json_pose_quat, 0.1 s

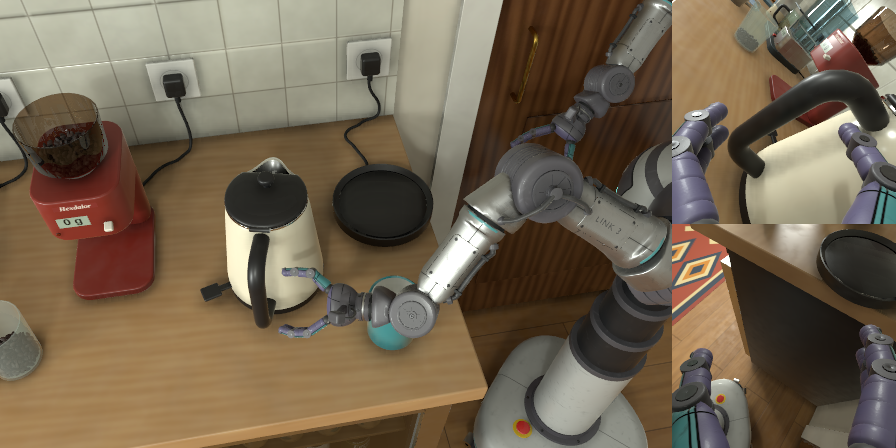R 261 16 1009, 25 79 -56, 97 -17 19, 83, tips 0 -50 96, 8 49 97, -8 49 97. L 422 503 1050, 90 41 -16, 41 -63 66, 66, tips 0 39 96, 8 -38 97, -8 -39 96. Camera 114 828 1768, 36 -51 -78, -82 -57 0
{"right": {"position": [0.261, 0.016, 1.009], "rotation": [0.231, -0.648, -0.601, -0.406], "gripper": 0.083, "thumb": [0.000, -0.050, 0.096], "index": [0.008, 0.049, 0.097], "middle": [-0.008, 0.049, 0.097]}, "left": {"position": [0.422, 0.503, 1.050], "rotation": [0.098, 0.635, 0.418, 0.642], "gripper": 0.066, "thumb": [0.000, 0.039, 0.096], "index": [0.008, -0.038, 0.097], "middle": [-0.008, -0.039, 0.096]}}

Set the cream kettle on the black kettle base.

{"left": {"rotation": [0.099, 0.634, 0.418, 0.643], "middle": [-0.008, -0.038, 0.097]}}
